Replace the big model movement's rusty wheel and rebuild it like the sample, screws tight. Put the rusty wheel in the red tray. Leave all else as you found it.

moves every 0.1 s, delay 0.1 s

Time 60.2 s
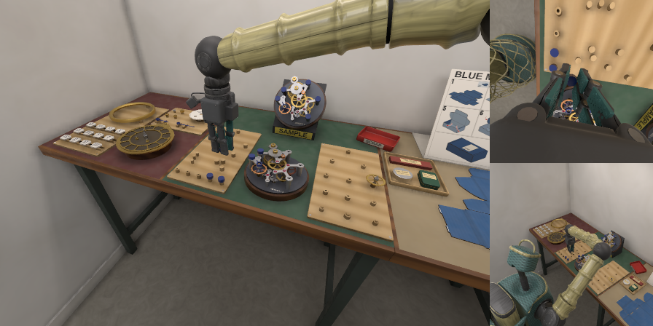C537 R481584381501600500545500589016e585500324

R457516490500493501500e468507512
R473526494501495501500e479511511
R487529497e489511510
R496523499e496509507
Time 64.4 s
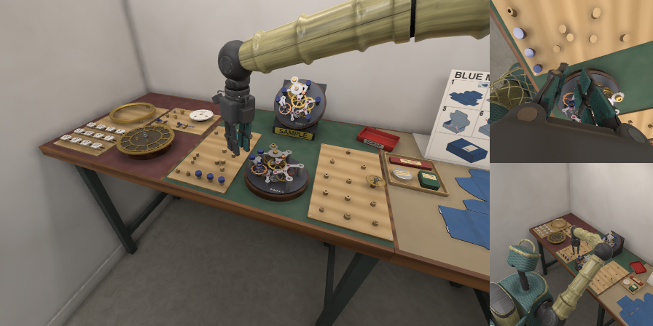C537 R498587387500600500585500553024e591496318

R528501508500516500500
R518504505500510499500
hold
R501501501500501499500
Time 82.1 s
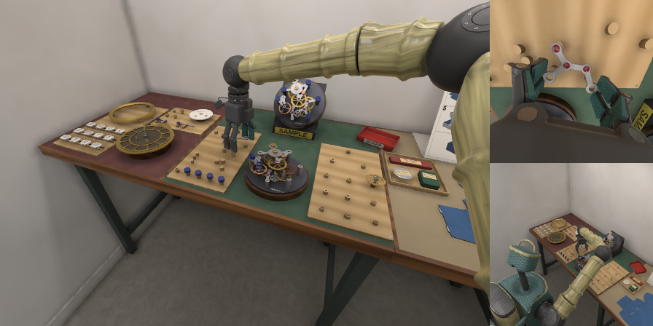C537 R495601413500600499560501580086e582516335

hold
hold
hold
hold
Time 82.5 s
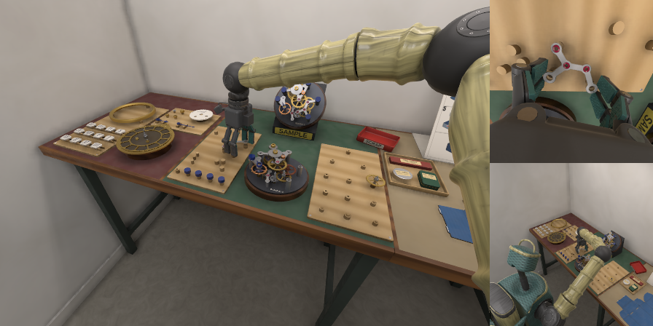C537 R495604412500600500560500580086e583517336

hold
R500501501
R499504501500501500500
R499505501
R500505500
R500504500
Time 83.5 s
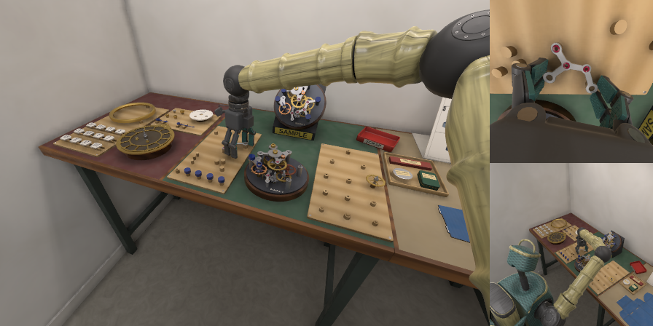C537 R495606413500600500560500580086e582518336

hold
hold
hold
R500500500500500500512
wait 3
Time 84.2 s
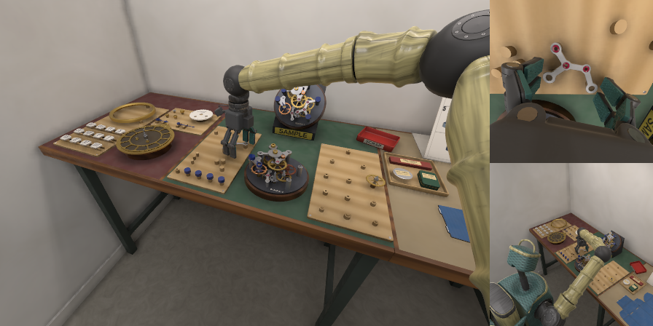C537 R495607413500600500560500580098e582518336

R499498500
R500493500
R500485499
R500474499
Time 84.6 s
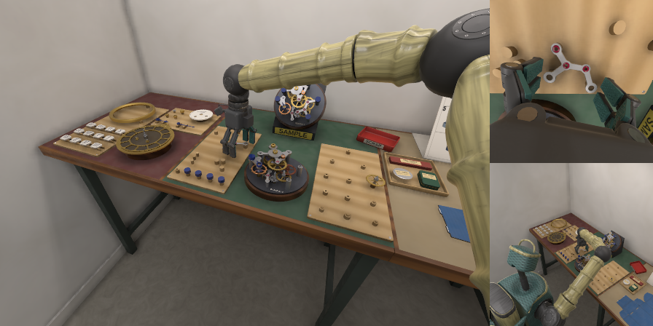C537 R495605413500600500560500580098e582517336

R502465498e502487492
R512464491e514484487
R525470481500501500496e526481481
R536482472e538482476
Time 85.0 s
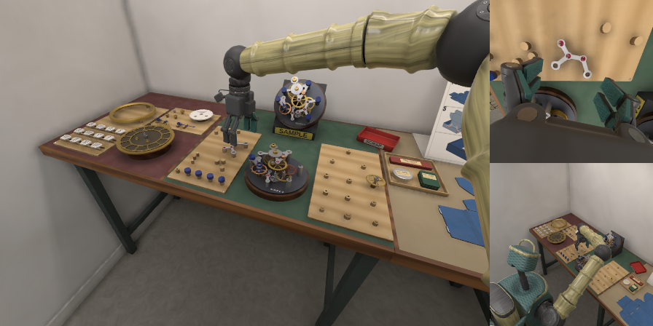C537 R499591410500600500561500580098e588509329

R543494467500501500494e545486474
R546500466499501500500e547490472
R545500466499501500500e546493471
R540500469499501500500e540495474
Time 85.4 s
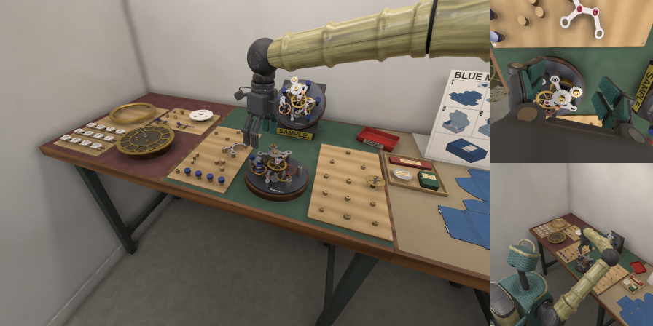C537 R517587396500600501562500579091e608504317

R532502474e532497478
R520507484499501499500e519500487
R510510493
R503507498
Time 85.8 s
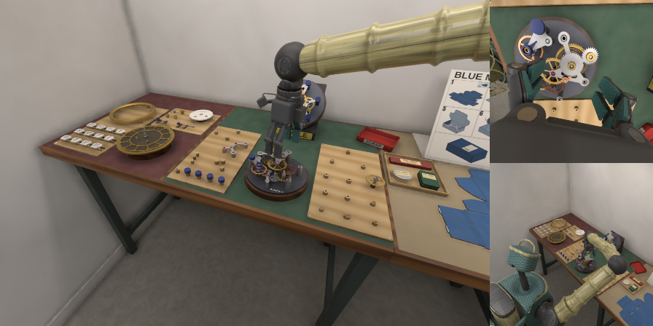C537 R529589387500600501563500578091e618503311

hold
hold
hold
R499506500
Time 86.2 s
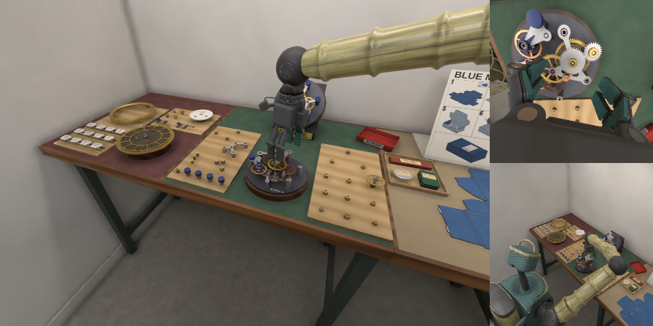C537 R530590387500600500563500578091e618503311

R500511499
R500513499
R500512499500500500481
R499508500
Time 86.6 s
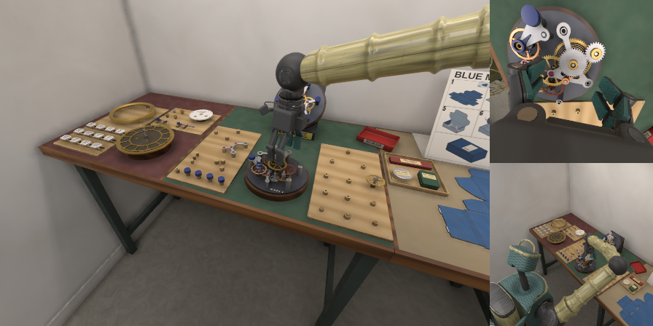C537 R530594387500600500563500578091e618504312

hold
hold
hold
hold
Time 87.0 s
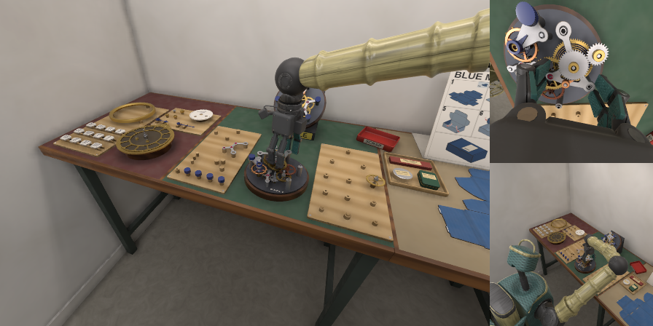C537 R530596387500600500563500578079e617505312

R500492500500500500490
R498485502e501498498
R489482513
R480486526
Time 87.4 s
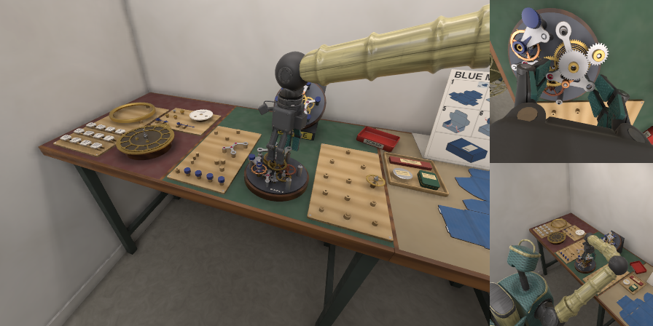C537 R529592388500600500563500578079e617504312

R470493539
R463497546e457512532
R461499549e454516533
R461500550e452517531
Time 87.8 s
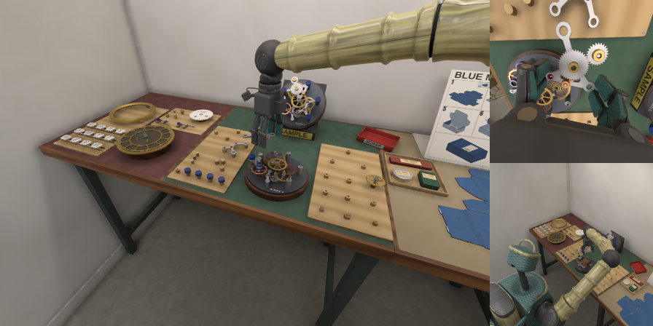C537 R514589407500600499563501578079e597509326

R461500550e449519529
R461500550e446522527
R461501550e444526525
R462505547e442530524
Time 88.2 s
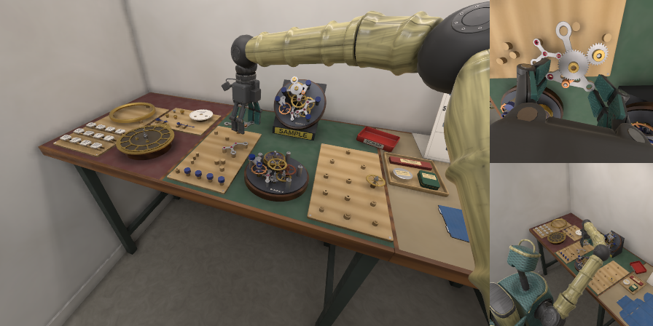C537 R499589427500600498563501578079e580516335

R471518536
R482529523
R493528511
R498521503
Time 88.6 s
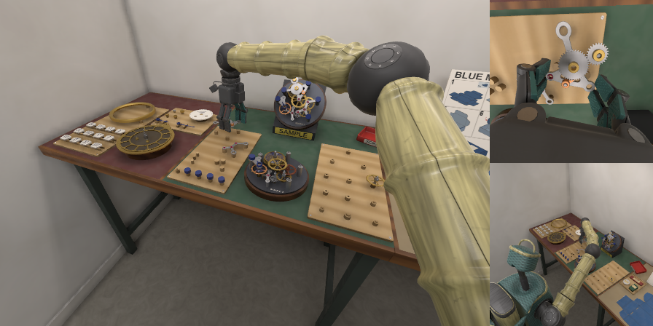C537 R488598440500600499563501578079e560528344

R501510499
hold
R500499500
hold
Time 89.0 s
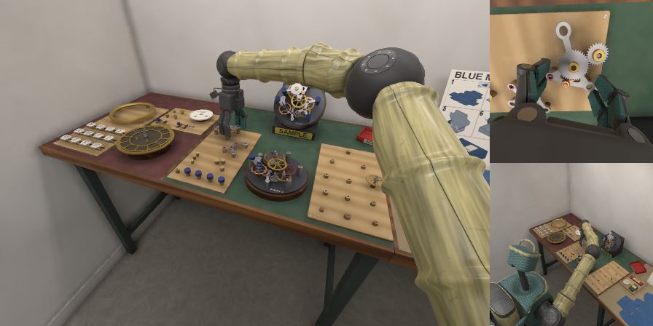C537 R488602440500600499563500577079e559531345

hold
R500501500
R500504499501499500500
R500505499
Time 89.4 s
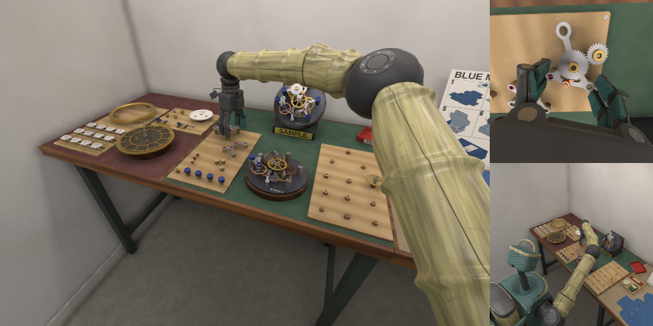C537 R488603440500600500563500578079e559531345

R500505499
R499505500
R499505500
R500503500e503505502
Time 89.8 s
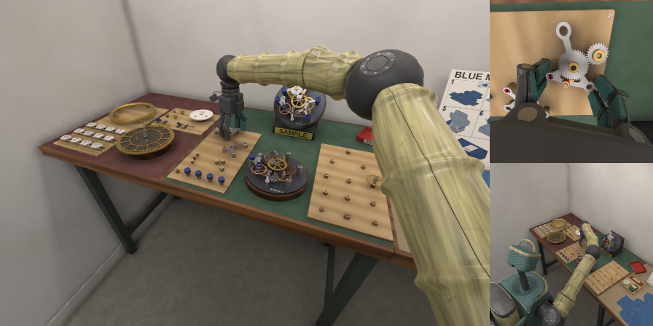C537 R488606440500600500562500578079e560531345

R500499500e500500500
Re498497499
hold
hold
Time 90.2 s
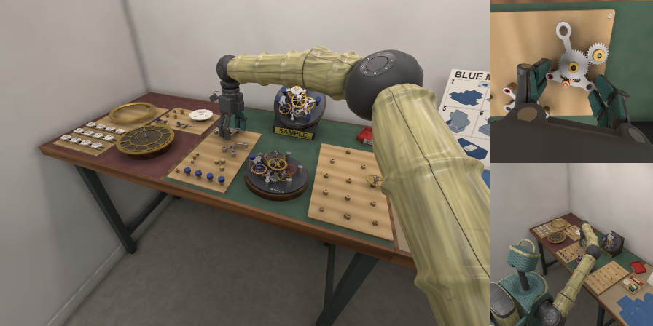C537 R488605440500600500562500578079e560532345

hold
hold
R500500500500500500511
hold
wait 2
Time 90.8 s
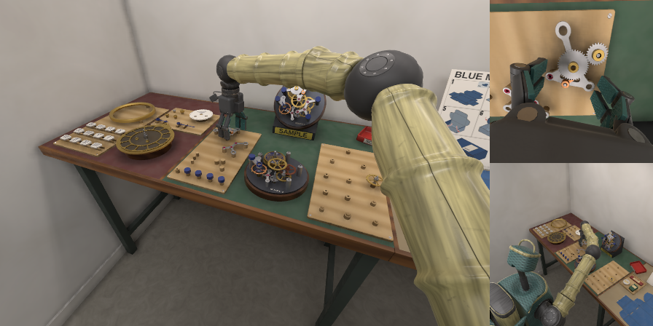C537 R488605440500600500562500578090e560532345

R500498499
R500491500
R500481500
R501467498
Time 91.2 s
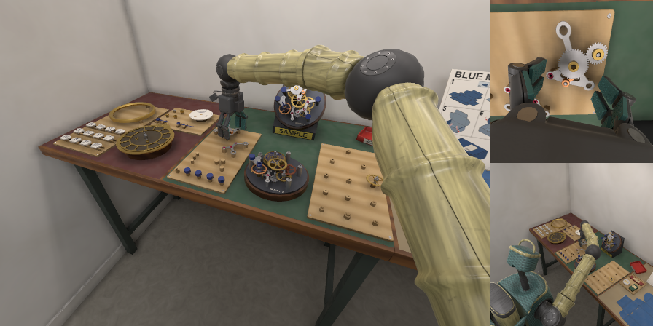C537 R488604440500600500562500578090e559531345

R504460492500500500485
R514467475500499500500e528471485
R524480457500498500470e549467479
R532491448500498501500e558467475
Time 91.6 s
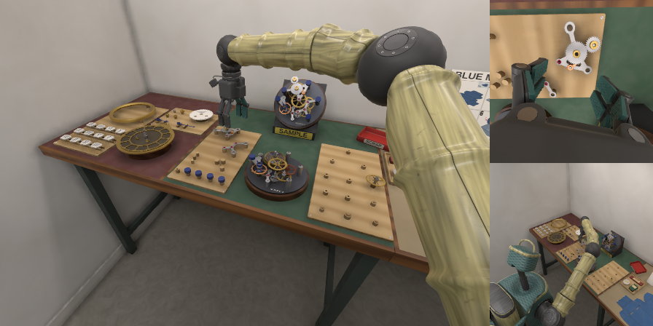C537 R490590435500600500562499579077e564521341

R532497444499497501486e557471473
R531500443499497500500e553476472
R531501444499498500482e549480471
R533500444498498500500e548483469
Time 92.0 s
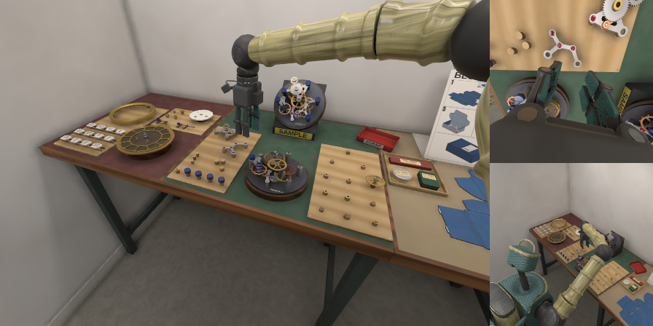C537 R504588412500600502559499581045e588508329

R532500445498497500486e545486469
R528501450e539489471
R523502458499498500500e532492476
R514507474e520498487
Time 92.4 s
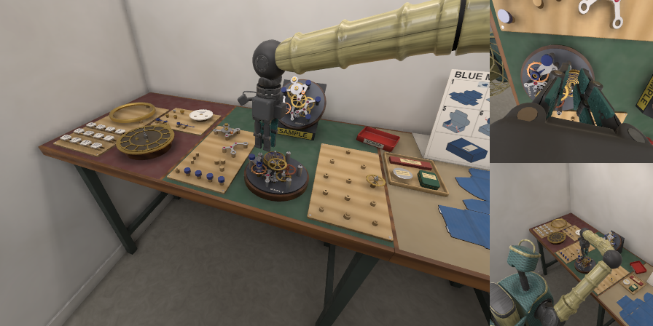C537 R517587389500600501556499583019e608501315

R507512488
R502510497
R500503499499500500497
hold
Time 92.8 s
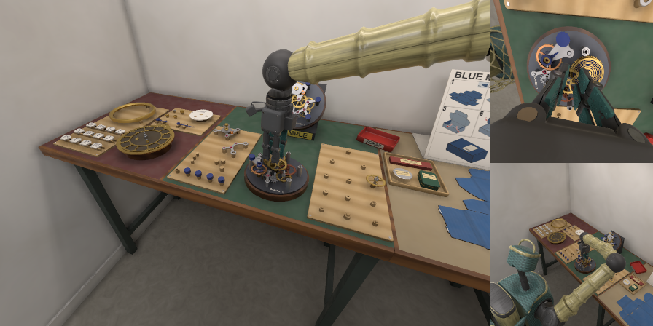C537 R521591382500600501555500584019e613501311

hold
R500500500
hold
hold
hold
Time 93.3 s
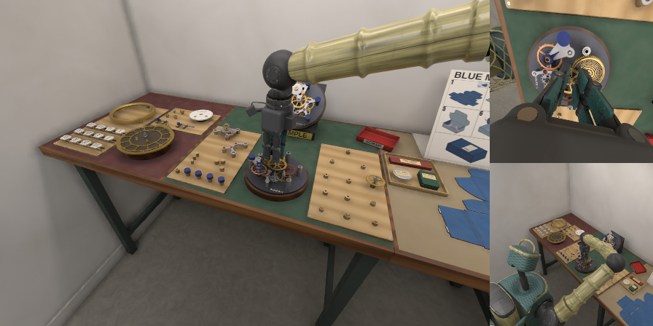C537 R521591382500600500555500584016e613501312

R500504500
R499507500
R499509500
R500509499500499499484
R500505499
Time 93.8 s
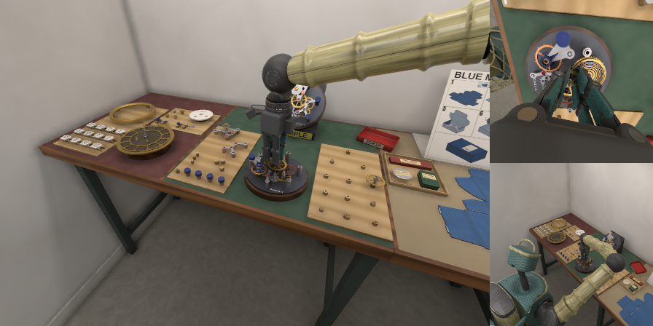C537 R521594382500600500555500584016e613502313

R499501500500500500500
hold
hold
hold
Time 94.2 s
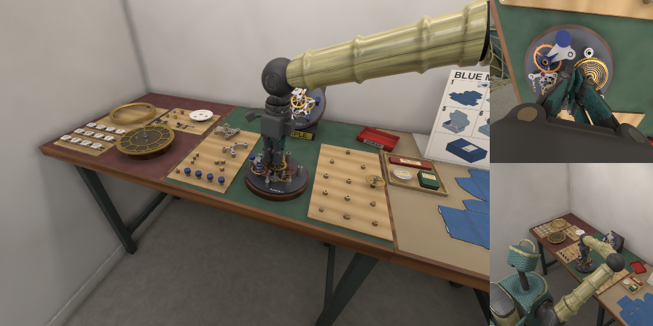C537 R521595382500600500555500584003e613502313

R500494500
R500486500
R502475498e504494492
R508469495e509493487
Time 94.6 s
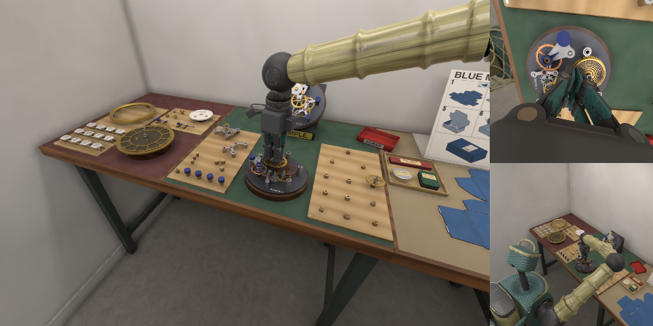C537 R521591382500600500554500584003e613501312

R524477487e523495478
R540489477e536499470
R548496473e542502466
R546500474499500500500e540505468
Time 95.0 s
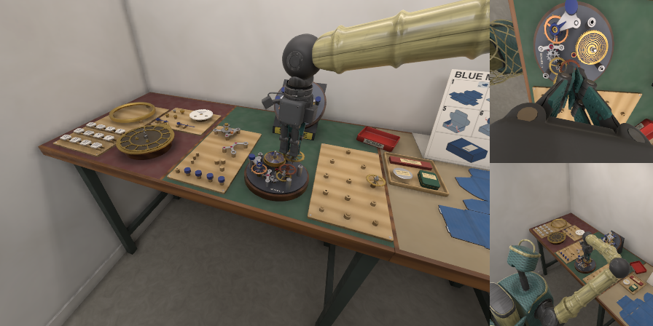C537 R534583375500600501555499584003e623499302

R534512481e530508479
R521522488e518510491
R509523495e508508499
R502517498e502506503
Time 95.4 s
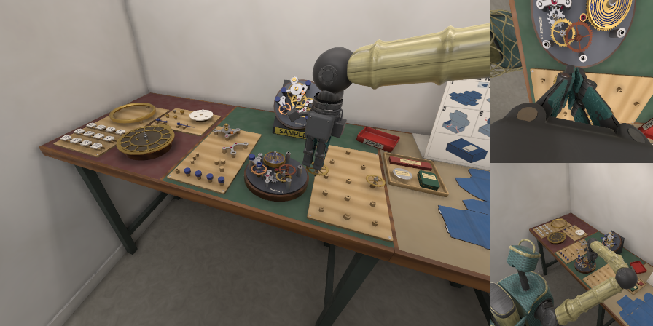C537 R547590367500600500555500584003e637503293

R500508499
hold
hold
hold
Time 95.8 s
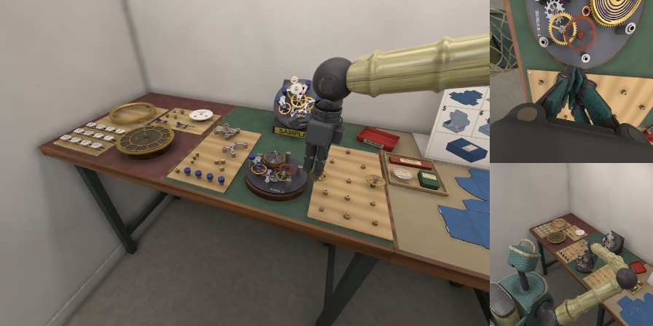C537 R547592367500600500555500584003e637504293

R503500498
R508501495
R514502490
R516504488
R512506492
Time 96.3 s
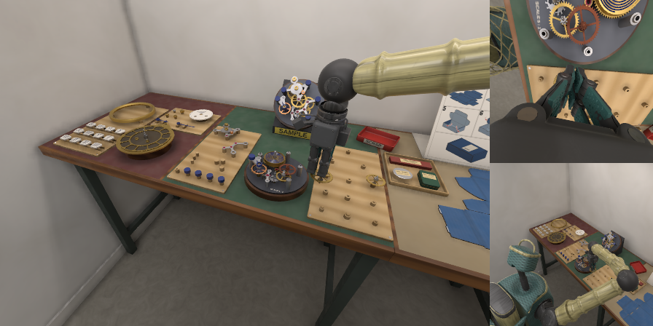C537 R551593364500600500555500584003e641504289

R506508496
hold
hold
hold
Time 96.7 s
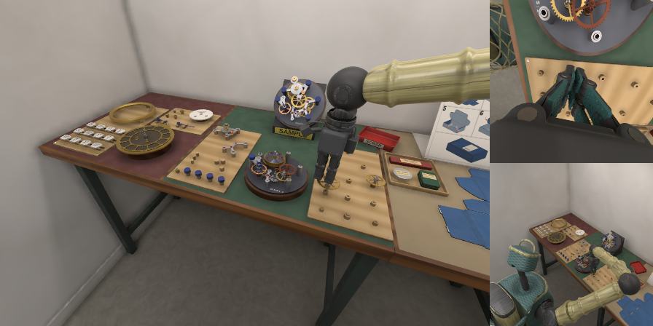C537 R554595363500600500555500584003e643505288

R499500500
hold
R500501500
R500502500
R500504500e502504502
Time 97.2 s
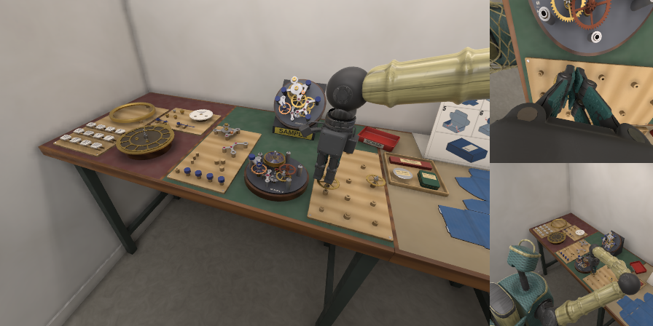C537 R554596363500600500555500584003e643505288

R500505500
R500505500
R499505499
R499504499
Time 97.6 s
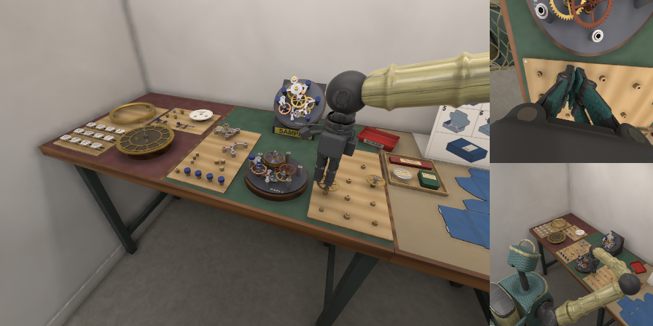C537 R554598363500600500555500584003e643507289

hold
R500501500
hold
hold
R500500500500500500511
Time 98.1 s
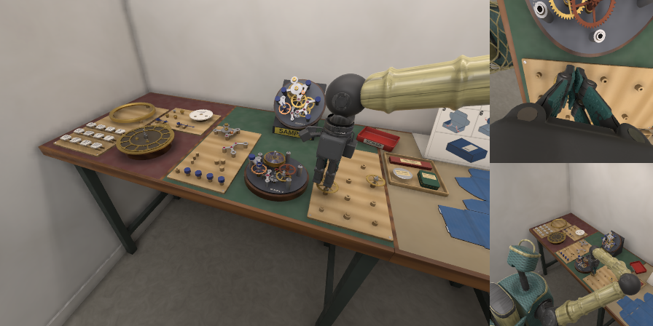C537 R554599363500600500555500584003e643507289

hold
hold
hold
R499497500
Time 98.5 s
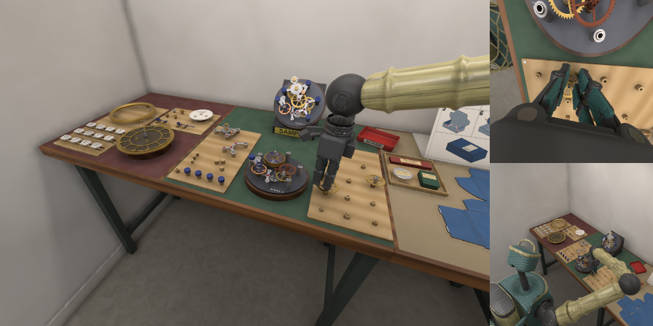C537 R554599363500600500555500584017e643507289

R499490500
R496483502
R488478507e491492504
R475480514e480491515
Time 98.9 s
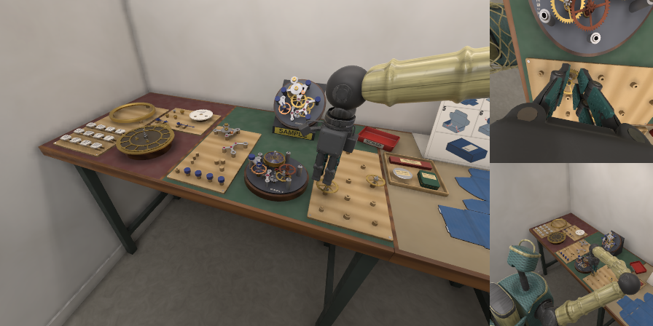C537 R553594363500600500555500584017e642505289

R461490522e467490528
R454498526e460492535
R457501525e463495532
R467502519e471498524
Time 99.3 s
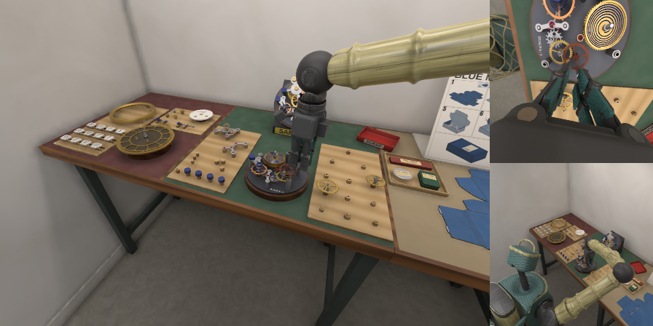C537 R535590374500600499555500584017e626501302

R479504512e482501516
R489504507e491502509
hold
R499501500
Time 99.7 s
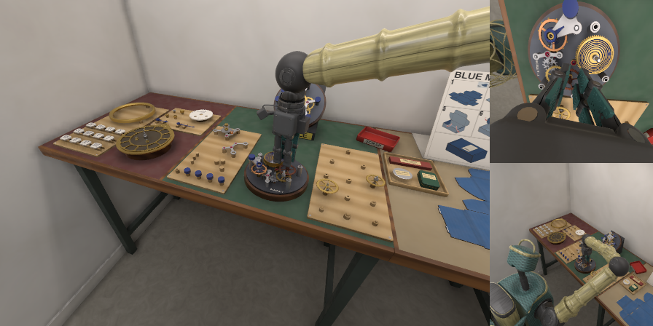C537 R528591377500600500554500584017e620501307

hold
hold
R500503500
R500507500
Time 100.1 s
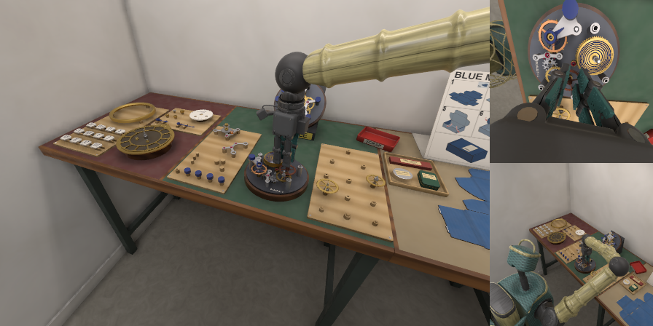C537 R528592377500600500555500584017e620501307

R500509500
R499508500500500500483
hold
R500501500
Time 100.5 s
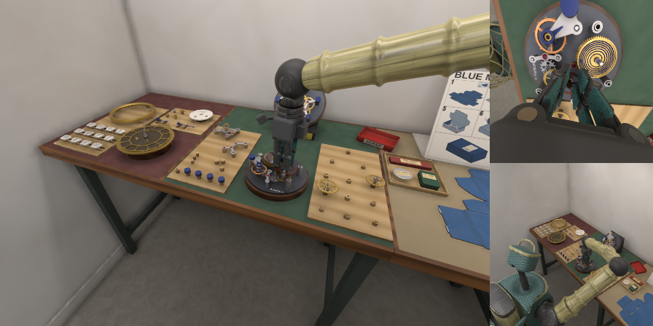C537 R528595377500600500555500584004e620502308

hold
hold
hold
R499492500
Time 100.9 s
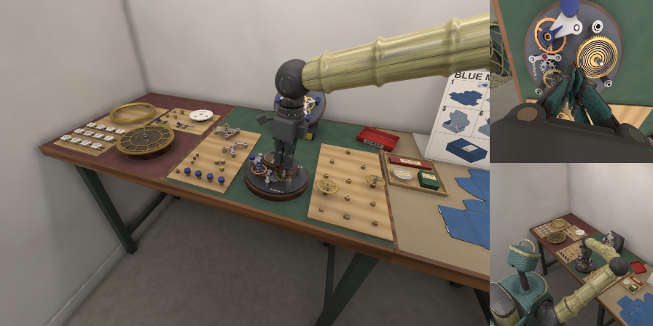C537 R528595377500600500555500584003e620502308

R500482500
R504470500e504492490
R512463501e509493486
R533472504e521499481
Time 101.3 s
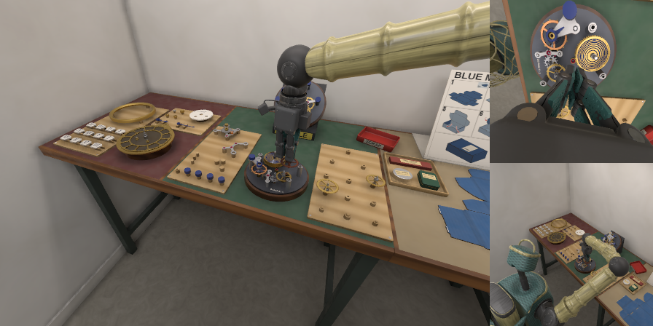C537 R531583378500600500554500584003e622499304

R552487506e532508478
R562496507e537513477
R563499508e535514478
R562499508e532514478
